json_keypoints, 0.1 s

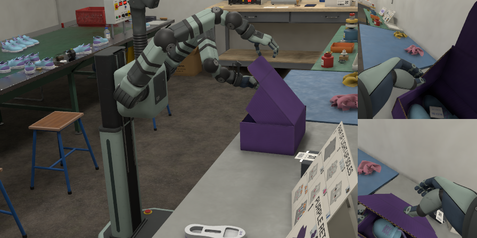R 621 -27 383, 13 41 -90, 99 -9 10, 50, tips 12 8 104, 17 71 105, 3 70 105, -11 71 102. L 591 102 193, 85 -37 -37, -35 -93 11, 0, tips 13 -33 104, 20 -43 105, 6 -44 105, -8 -36 47. Base. Camera 959 -2017 843, -33 88 -34, 94 33 -6
{"right": {"points": [605.4, -76.2, 491.4, 585.8, -23.9, 379.6, 655.2, -30.0, 386.5], "thumb": [12.5, 7.9, 104.5], "index": [17.5, 70.5, 105.5], "middle": [3.3, 70.5, 105.3], "ring": [-10.7, 70.6, 102.0]}, "left": {"points": [488.2, 146.1, 237.3, 587.2, 92.8, 194.3, 594.2, 111.3, 192.1], "thumb": [13.4, -33.3, 104.3], "index": [20.2, -43.1, 104.6], "middle": [5.7, -43.9, 104.7], "ring": [-8.2, -36.3, 46.9]}, "base": [0.0, 0.0, 0.000]}

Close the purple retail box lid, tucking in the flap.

{"right": {"points": [609.4, -33.2, 480.5, 590.7, 19.8, 368.9, 660.2, 14.6, 376.8], "thumb": [12.5, 7.8, 104.5], "index": [17.4, 70.7, 105.5], "middle": [3.3, 71.0, 105.4], "ring": [-10.7, 70.8, 102.0]}, "left": {"points": [488.2, 147.1, 237.1, 587.0, 93.2, 194.2, 594.1, 111.7, 191.9], "thumb": [17.9, -60.6, 89.6], "index": [17.0, -33.7, 100.2], "middle": [3.7, -30.3, 97.1], "ring": [-8.2, -36.3, 46.8]}}
